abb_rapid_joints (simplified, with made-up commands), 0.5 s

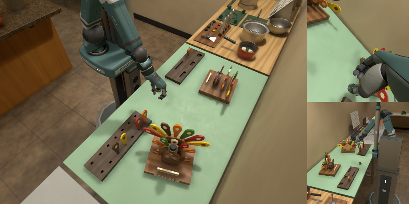R joints -88 16 129 -2 -8, 67 477 172, 9 1 -100, -8 100 0, 24, tips 15 27 124, 21 66 126, 4 66 126. Torso joints 728. Base. Camera 560 853 920, -47 -38 -80, -64 77 1
MoveAbsJ [-88.0,15.7,128.9,-2.0,-8.2], v10, fine, tool0;
g_MoveTo 23.8;
Set_thumb [14.9,27.5,124.2];
Set_index [20.8,66.2,125.6];
Set_middle [4.5,66.4,125.7];
Set_torso [728.2];
Set_base [0.0,0.0,0.0];

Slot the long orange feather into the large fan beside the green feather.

MoveAbsJ [-88.2,15.7,128.9,-2.0,-8.1], v300, fine, tool0;
g_MoveTo 23.5;
Set_thumb [14.7,27.6,124.1];
Set_middle [4.5,66.2,125.7];
Set_base [100.0,-0.1,-0.1];
